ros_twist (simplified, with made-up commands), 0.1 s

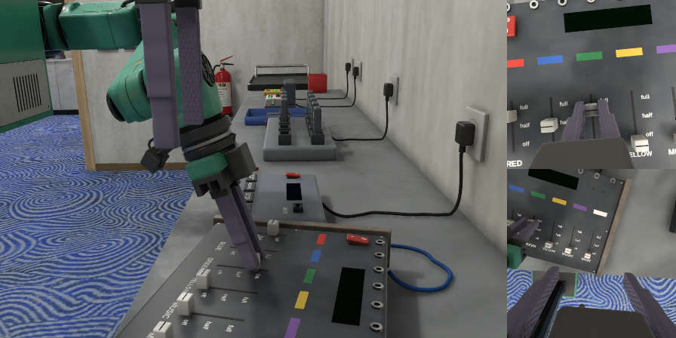R 450 -284 1138, 0 0 -100, 0 -100 0, 80. L 488 -125 940, 34 -6 -94, -18 -98 0, 15. Camera 544 -659 1206, -9 96 -28, 100 9 -3

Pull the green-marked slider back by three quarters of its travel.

right_twist: {linear: {x: 0.000, y: 0.000, z: 0.000}, angular: {x: 0.00, y: 0.00, z: 0.00}}
right_gripper: {position: 0.080}
left_twist: {linear: {x: -0.068, y: 0.011, z: 0.000}, angular: {x: 0.00, y: 0.00, z: 0.00}}
left_gripper: {position: 0.000}
